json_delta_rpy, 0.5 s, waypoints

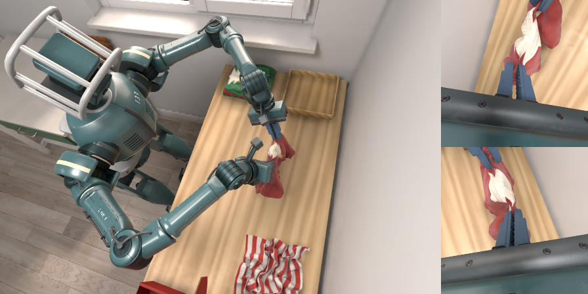R 586 -17 280, 39 54 -75, 92 -18 34, 3. L 585 88 281, 41 -28 -87, -91 -13 -38, 7. Base. Camera 627 -311 1045, -25 37 -89, 94 29 -14

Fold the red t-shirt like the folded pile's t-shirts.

{"right": {"position": {"x": 57.8, "y": -13.1, "z": -34.3}, "rotation": {"roll": -5.9, "pitch": -1.4, "yaw": 2.1}, "grip": 0.02}, "left": {"position": {"x": 58.9, "y": -8.9, "z": -31.9}, "rotation": {"roll": -5.3, "pitch": -1.2, "yaw": -3.4}}, "base": {"forward": -0.1, "left": 0.0, "turn_left": 0.0}}
